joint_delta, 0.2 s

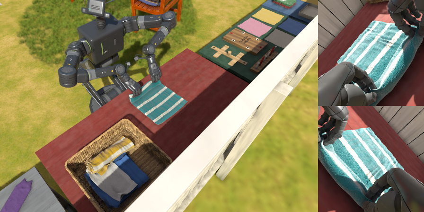R joints 116 41 -111 122 60 -59 73, 480 -94 834, -2 0 -100, 94 34 -2, 3, tips 17 39 124, 20 56 126, 5 56 126, -12 49 122, -28 51 109. L joints 115 40 -110 123 59 -61 74, 473 84 833, -3 0 -100, -94 35 2, 0, tips 15 -45 124, 21 -60 125, 4 -59 126, -12 -53 121, -28 -56 109. Torso joints 175. Base. Camera 1262 -702 1951, -41 45 -79, 72 69 2

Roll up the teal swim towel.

R510484511428632509405497t503535481i500479491m500488495r500500500l500501500 L508484512422632513403500t505467481i499519493m501513494r500499500l500501500
